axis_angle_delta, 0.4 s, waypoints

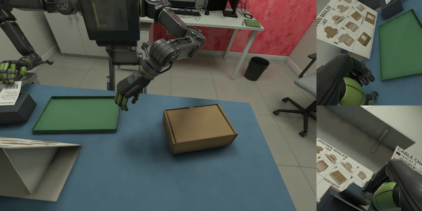R 398 -413 912, 93 5 -36, 36 1 93, 0, tips 15 41 124, 21 51 126, 4 52 125, -12 50 121, -27 49 110. L 560 103 941, -1 -8 -100, -34 94 -7, 20, tips 15 -29 124, 21 -64 125, 4 -65 125, -12 -65 122, -27 -67 109. Base. Camera 978 169 1367, -68 7 -73, 7 100 4

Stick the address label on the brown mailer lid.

right position: -1.6 2.3 4.9; rotation: 0.04 -1.00 -0.01 6.1; thumb: 0.1 1.1 -0.4; index: -0.1 -0.9 -0.4; middle: 0.0 -0.4 -0.2; ring: 0.0 0.0 0.0; little: 0.0 0.0 0.0
left position: 0.1 0.0 0.0; gripper: 2.0; thumb: 0.0 0.0 0.0; index: 0.0 0.0 0.0; middle: 0.0 0.0 0.0; ring: 0.0 0.0 0.0; little: 0.0 0.0 0.0
base: 0.0 0.0 0.0
